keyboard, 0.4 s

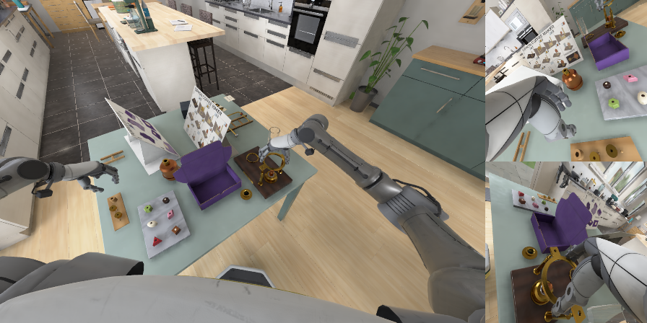R 144 566 464, 0 100 1, -97 0 24, 97, tips 9 -5 134, 26 108 136, 7 109 136, -11 47 60. L -542 564 337, 1 100 0, -58 1 -81, 37, tips 14 -24 134, 26 -77 135, 6 -78 135, -11 -44 71. Base. Camera 737, 0 78 63, 100 0 0

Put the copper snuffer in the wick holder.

R> x15 L> a50 f69 s25 e3
